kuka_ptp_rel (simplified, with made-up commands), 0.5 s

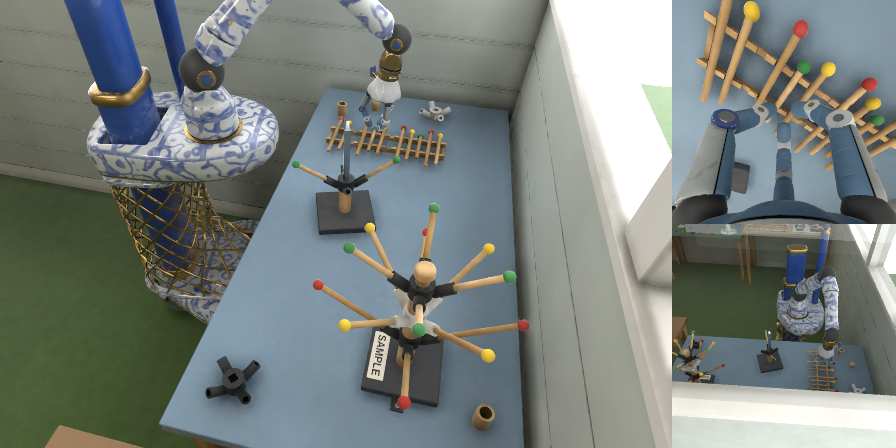R joints -27 38 -24 96 18 58 4, 511 84 72, -14 0 -99, 98 -13 -13, 21, tips 0 -18 146, 16 9 146, -16 9 146. Torso joints 457. Base. Camera 469 -1070 819, -4 70 -71, 100 7 1

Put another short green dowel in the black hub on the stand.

PTP_REL {A1 0.59, A2 1.57, A3 0.76, A4 -0.12, A5 1.28, A6 -1.32, A7 0.33}
GRIP(20.8)
